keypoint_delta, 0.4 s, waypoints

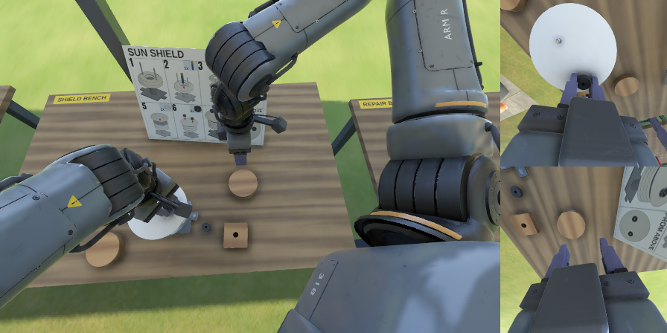R -26 501 259, 0 100 0, -6 0 100, 60. L -198 512 112, 0 100 0, 58 0 81, 25. Camera 683, 0 92 39, 100 0 0

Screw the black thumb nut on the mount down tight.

R500500500 L500500500507500510493500490
